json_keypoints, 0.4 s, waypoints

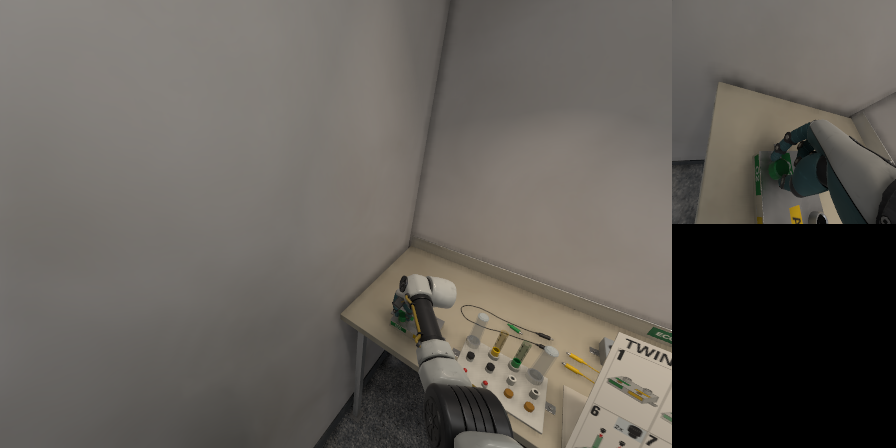R 676 -129 56, 0 0 -100, 91 42 0, 3, tips 3 33 125, 29 57 125, 7 45 70, -10 41 63, -22 40 56. Base. Camera 84 10 719, 86 12 -49, 14 -99 0
{"arm": {"points": [676.2, -129.7, 175.7, 665.6, -134.2, 55.8, 686.1, -124.7, 55.7], "thumb": [2.8, 33.1, 124.7], "index": [28.7, 56.9, 125.0], "middle": [6.6, 44.5, 70.0], "ring": [-10.1, 40.9, 62.8], "little": [-21.8, 40.4, 56.4]}, "base": [0.0, 0.0, 0.000]}

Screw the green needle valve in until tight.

{"arm": {"points": [676.3, -129.3, 175.5, 666.9, -133.3, 55.5, 685.0, -125.0, 55.5], "thumb": [17.3, 42.7, 121.2], "index": [20.2, 48.8, 120.3], "middle": [6.6, 44.5, 69.2], "ring": [-10.1, 41.0, 63.0], "little": [-21.3, 40.5, 56.0]}}
